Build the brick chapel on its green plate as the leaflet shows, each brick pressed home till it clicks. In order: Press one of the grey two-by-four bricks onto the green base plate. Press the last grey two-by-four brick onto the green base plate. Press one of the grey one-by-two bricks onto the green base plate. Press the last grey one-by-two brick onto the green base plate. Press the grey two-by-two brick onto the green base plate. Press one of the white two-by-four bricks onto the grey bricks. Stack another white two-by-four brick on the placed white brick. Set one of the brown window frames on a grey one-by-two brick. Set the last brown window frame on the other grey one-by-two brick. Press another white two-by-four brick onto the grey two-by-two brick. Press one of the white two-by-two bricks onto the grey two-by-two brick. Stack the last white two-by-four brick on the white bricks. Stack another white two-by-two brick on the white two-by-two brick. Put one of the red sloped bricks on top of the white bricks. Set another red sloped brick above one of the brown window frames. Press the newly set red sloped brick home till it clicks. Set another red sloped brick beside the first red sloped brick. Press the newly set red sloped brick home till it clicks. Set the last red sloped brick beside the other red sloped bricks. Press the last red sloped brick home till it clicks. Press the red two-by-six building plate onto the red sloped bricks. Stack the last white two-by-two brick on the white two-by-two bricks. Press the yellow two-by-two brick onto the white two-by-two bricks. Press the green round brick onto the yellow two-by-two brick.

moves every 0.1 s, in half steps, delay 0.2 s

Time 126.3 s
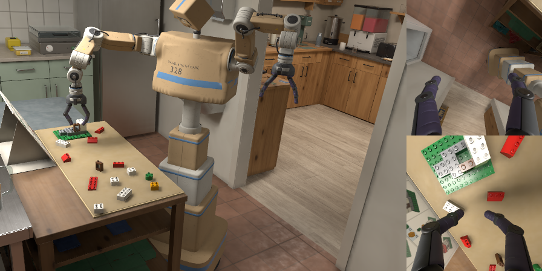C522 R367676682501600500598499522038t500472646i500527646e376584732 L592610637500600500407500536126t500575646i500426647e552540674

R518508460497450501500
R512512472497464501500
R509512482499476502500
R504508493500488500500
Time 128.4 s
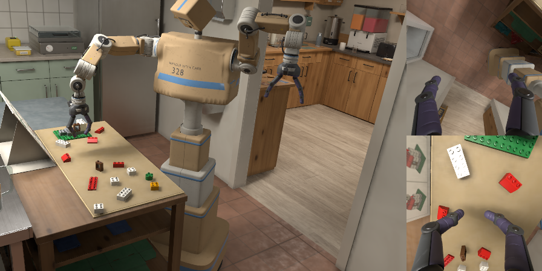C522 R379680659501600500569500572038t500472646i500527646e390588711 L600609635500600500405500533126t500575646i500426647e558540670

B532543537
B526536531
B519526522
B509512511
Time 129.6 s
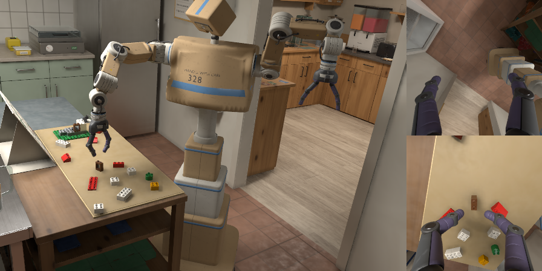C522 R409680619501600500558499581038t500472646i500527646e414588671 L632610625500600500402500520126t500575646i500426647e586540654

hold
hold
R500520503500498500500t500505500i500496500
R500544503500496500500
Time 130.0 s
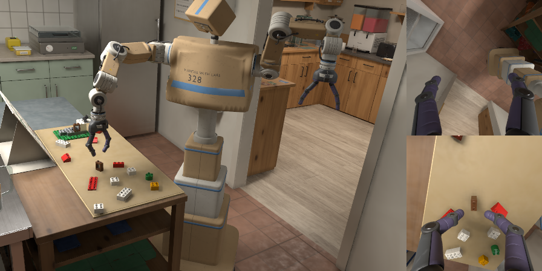C522 R409680620501600500559500581038t500472646i500527646e414588671 L631610625500600500402500520126t500575646i500426647e586540654

R500550503t500505500i500496500
R502542504t500505500i500496500e513542493
R502526504t500505500i500496500e511534496
R499514504t500505500i500496500e510524497
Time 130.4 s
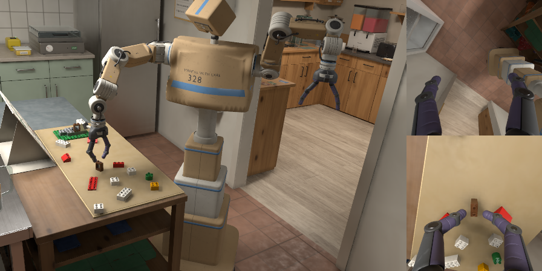C522 R409689620501600501557499582029t500477646i500523646e416593669 L632610625500600500402500520126t500575646i500426647e586540654

R500504503t500505500i500496500e511514496
R502502504t500505500i500496500e509514494
R502500504t500505500i500496500
R501500506t500505500i500496500
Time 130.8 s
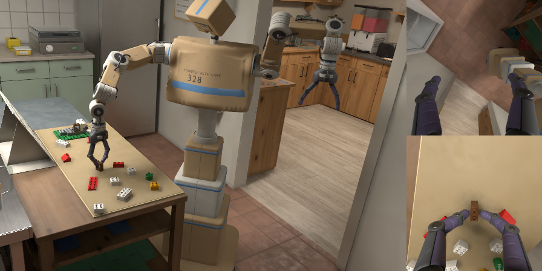C522 R409692619501600500557499582019t500484646i500519646e416597669 L632610625500600500402500520126t500575646i500426647e586540654

R499500504t500505500i500496500
Rt500505497i500492497
Rt500517491i500475487
Rt500527483i500460475
R500486507500502500500t500529482i500458472
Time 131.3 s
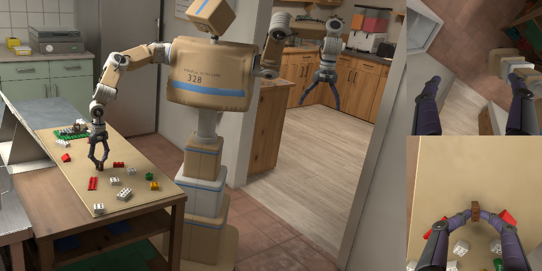C522 R409693619501600500557500582012t500488646i500517647e417599669 L632610625500600500402500520126t500575646i500426647e586540654

R496472512500506500500
R481460531500522500500
R466458555500538500500
R451456571500558500500
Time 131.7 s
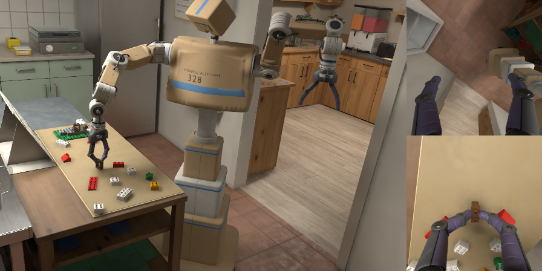C522 R408690620501600500559500581008t500490645i500515645e415597670 L632610625500600500402500520126t500575646i500426647e586540654

R446460577500570500500e429478567
R446464577501578498500e439480567
R450468572501576498500e449484564
R451470571501578498500e457482563
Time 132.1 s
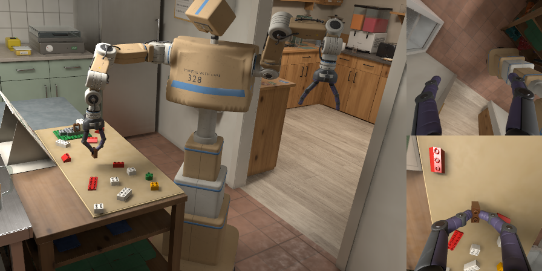C522 R399682633500600499584500554008t500490645i500515645e399591683 L631610625500600500402500520126t500575646i500426647e586540654

R453470568500578500500e463484562
R454468570500580500500e471482561
R451468571503578500500e475482559
R450468572501576498500e477488563
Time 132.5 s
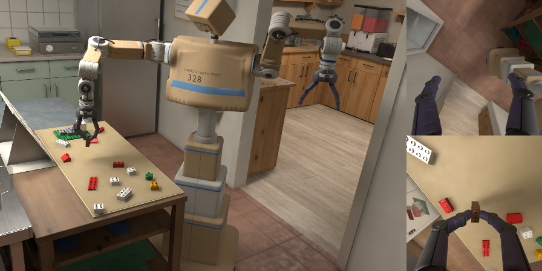C522 R389676647500600499600500501008t500490645i500515645e389587698 L631610625500600500402500520126t500575646i500426647e586540654

R450468572501572498500
R453474572502562501500
R458482561502546501500
R473494542502530501500
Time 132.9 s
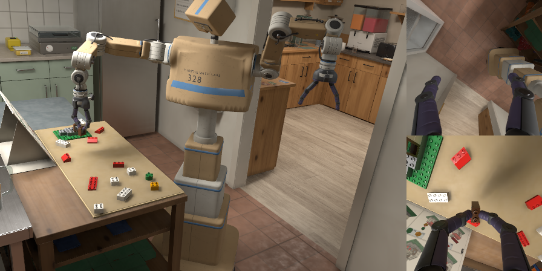C522 R378670661500600499586499449008t500490645i500515645e384585713 L631610625500600500402500520126t500575646i500426647e586540654

R484504528502518501500
R493504515502508501500
hold
hold
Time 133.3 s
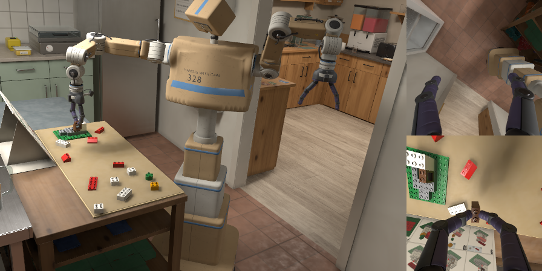C522 R371669671500600499570500429008t500490645i500515645e382587721 L631610625500600500402500520126t500575646i500426647e586540654

hold
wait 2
R504496498
hold
hold
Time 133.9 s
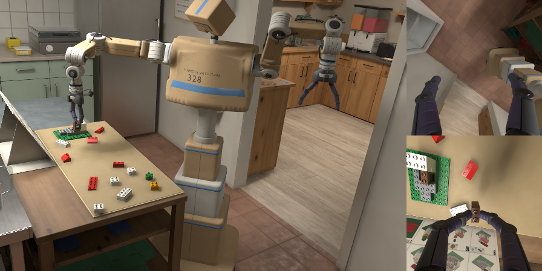C522 R371670671500600500570500428008t500490645i500515645e382587721 L631610625500600500402500520126t500575646i500426647e586540654

R503496502
hold
B500499499
B496494490
B488484475
R498498506498500499500 B480474461
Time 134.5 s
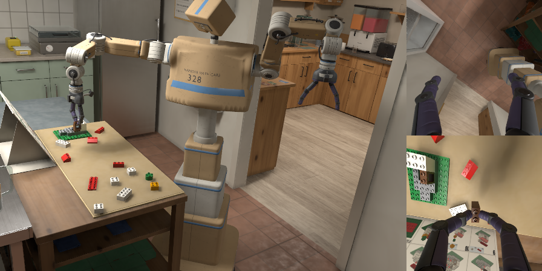C522 R371670671500600500570500428008t500490645i500515645e382587721 L631610625500600500402500520126t500575646i500426647e586540654

B476469453
B477470453
B482475462
B489484477
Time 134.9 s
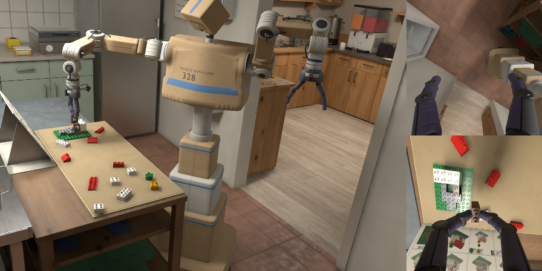C522 R359669695500600499562500422008t500490645i500515645e375587745 L614609624500600500404500529126t500575646i500426647e571540657

hold
hold
hold
hold
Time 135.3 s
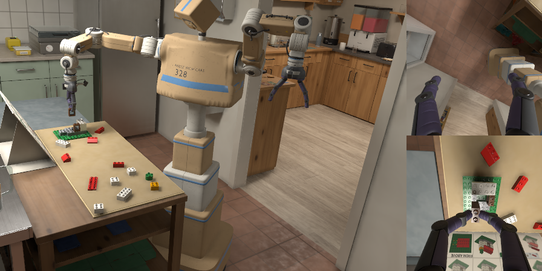C522 R351670713500600499556499417008t500490645i500515645e371587761 L600610624500600500407500536126t500575646i500426647e562541659

R498500508 L497494510
R501506507
R505514507500502500500
R505518507
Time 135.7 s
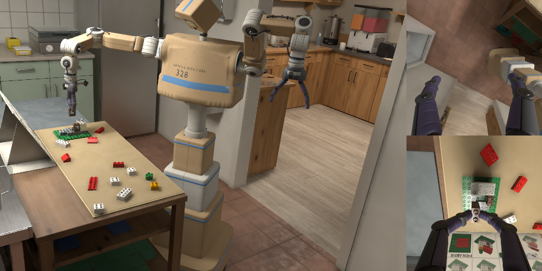C522 R351670713500600499556499417008t500490645i500515645e371587761 L600610624500600500407500536126t500575646i500426647e560540660

R503518506499502502500 L504500500
hold
R503502504
hold
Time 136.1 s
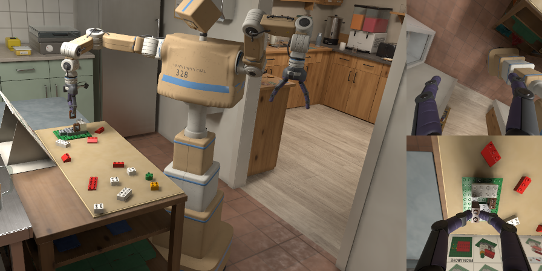C522 R352674714500600499555500417008t500490645i500515645e371588762 L601610624500600500407500536126t500575646i500426647e561540660

hold
hold
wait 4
R503498504497500496500
R503504504496500495500
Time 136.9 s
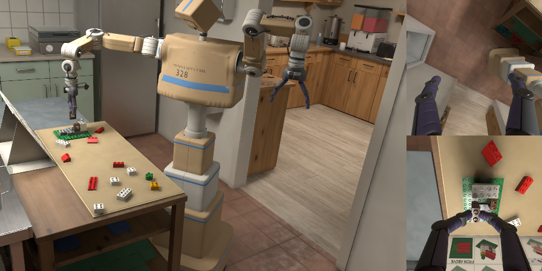C522 R351674715499600499555500417008t500490645i500515645e371589762 L600610624500600500407500536126t500575646i500426647e561540660

R503516504
R503530504498500499500
R504536505
R507536504
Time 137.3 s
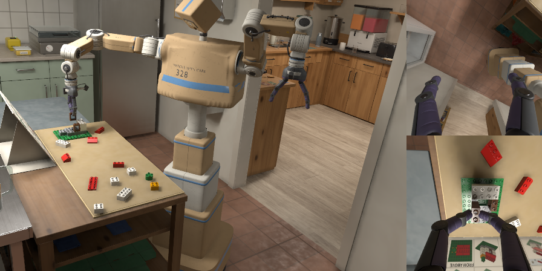C522 R352677715502600497555497417008t500490645i500515645e371589763 L600610624500600500407500536126t500575646i500426647e561540660

R505528503
R504522502
R502510501
R504502502
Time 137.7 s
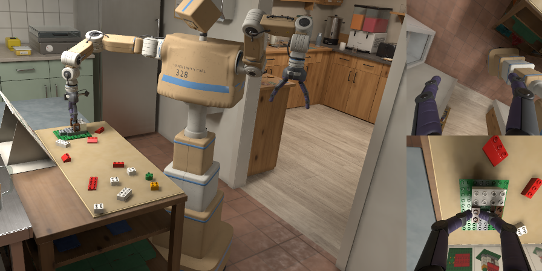C522 R352685715502600497555497417008t500490645i500515645e371592762 L600610624500600500407500536126t500575646i500426647e561540660

hold
R504498502
hold
hold
R503496499500498500500
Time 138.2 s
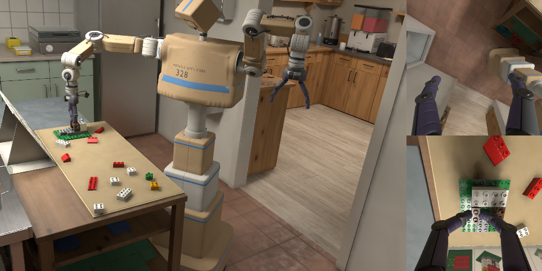C522 R352686715502600497555496417008t500490644i500515645e371592762 L600610624500600500407500536126t500575646i500426647e561540660

R501496498
R501498498500498500500
R503500499
R502502501
R502506501t500527484i500458472
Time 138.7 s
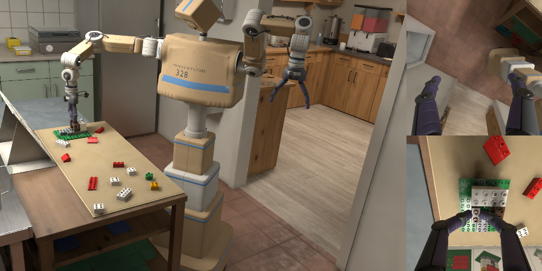C522 R352686715502600497556496417008t500490644i500515645e371592761 L600610624500600500407500536126t500575646i500426647e561540660

R501510503
R501514503
R501510503
hold
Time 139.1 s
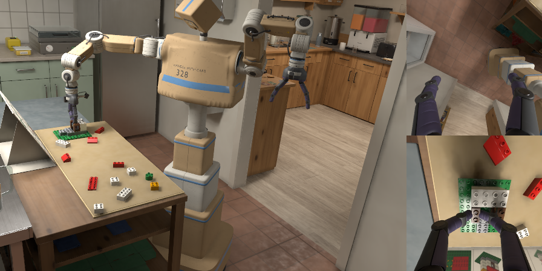C522 R352687715502600497556496417008t500490644i500515645e371593761 L601610624500600500407500536126t500575646i500426647e561540660

R499508502502500501500
R499508502504500502500
hold
hold
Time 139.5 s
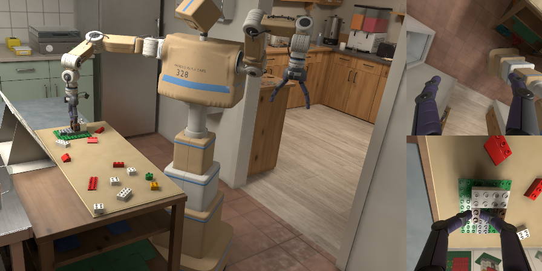C522 R352687715502600498556497418008t500490644i500515645e371593760 L601610624500600500407500536126t500575646i500426647e561540660

hold
R502504501t500521489i500467481
R502500501t500507497i500487496
R500500500t500499500i500501500
R500496500t500497500i500503500
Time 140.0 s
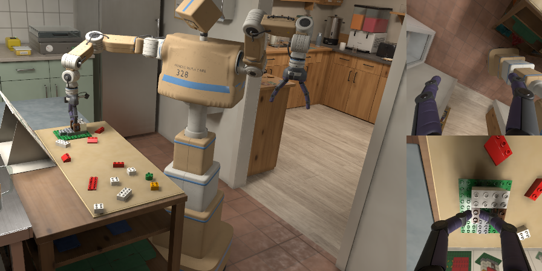C522 R352687715501600498556498418009t500489645i500515645e371593760 L601610624500600500407500536126t500575646i500426647e561540660

R502484501t500496500i500505500
R503470499t500489501i500509501
R511452483500498500500t500489501
R521446464500494500500t500492501i500504501
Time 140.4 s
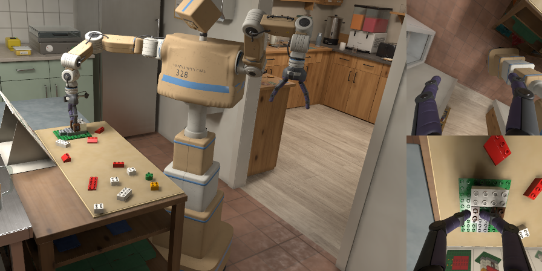C522 R352685715501600499557498418017t500485645i500518645e371592760 L600610624500600500407500536126t500575646i500426647e561540660

R534458434502488501500
R542480411502484501500e506482415
R547498401502484501500e513488401
R547506401500482500500e520494400
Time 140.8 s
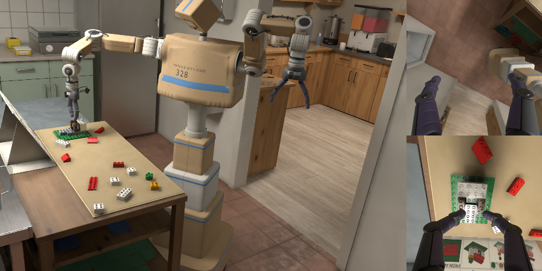C522 R356677705501600499561499421032t500475646i500524646e371589755 L601610624500600500407500536126t500575646i500426647e561540660

R547510401499482502500e532500395
R547508401499480502500
R546508407500482500500
R545510406500484500500
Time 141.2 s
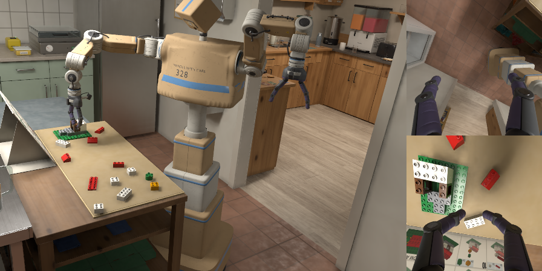C522 R366679684501600500571500429031t500475646i500524646e375587735 L600610624500600500407500536126t500575646i500426647e561540660

R540514419499488502500
R531514435499490502500
R522516457
R513516475497496501500
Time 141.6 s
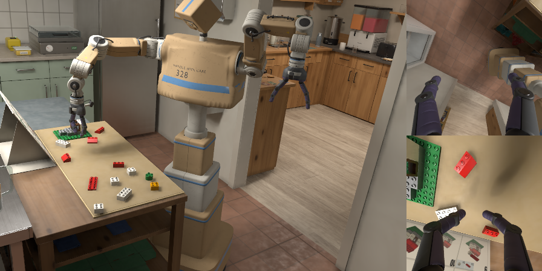C522 R374682665501600501578500437031t500475646i500524646e385590715 L601610623500600500407500536126t500575646i500426647e561540660

R506510492
R503502499
R501498503
hold
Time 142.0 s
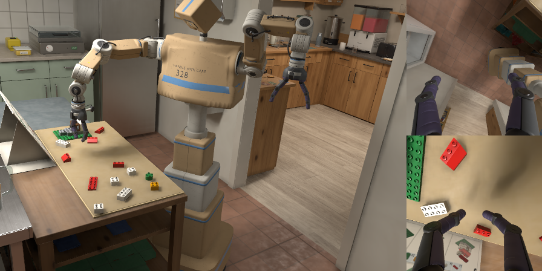C522 R376685660500600500580500439031t500475646i500524646e391593709 L601610624500600500407500536126t500575646i500426647e561540660

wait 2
R502498505
R499498506
R499498506
hold
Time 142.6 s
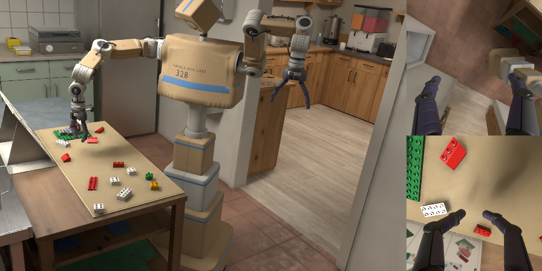C522 R376685660500600500579500439031t500475646i500524646e391593709 L601610624500600500407500536126t500575646i500426647e561540660

hold
hold
B502503503
B508513513
B517527527
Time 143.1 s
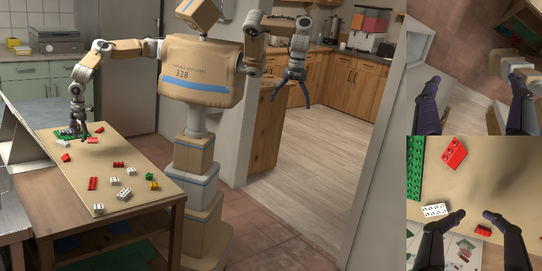C522 R376685660500600500579500439031t500475646i500524646e390593709 L601610624500600500407500536126t500575646i500426647e561540660

B523539538
B527545544
B526544543
B523538537
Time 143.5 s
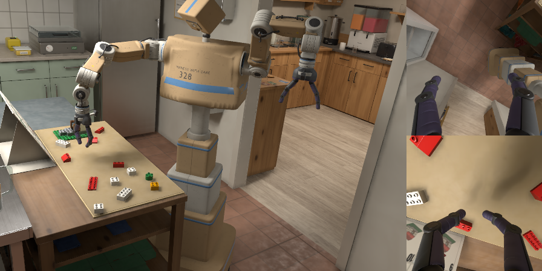C522 R388685643501600499583499445031t500475646i500524646e400593692 L614610621500600500405500530126t500575646i500426647e574541654

B515524524
B508512512
B508508510
B515512517
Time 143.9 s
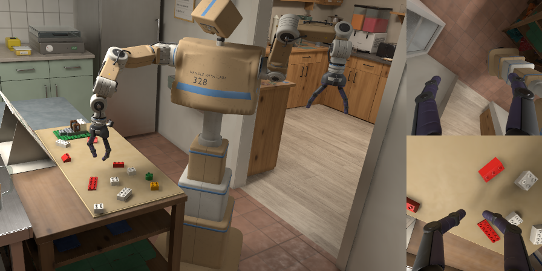C522 R411685616500600500589500453031t500475646i500524646e415593668 L639611618499600500402499520126t500575646i500426647e592540648

B524519527
B531524533
B535528538
B534528537
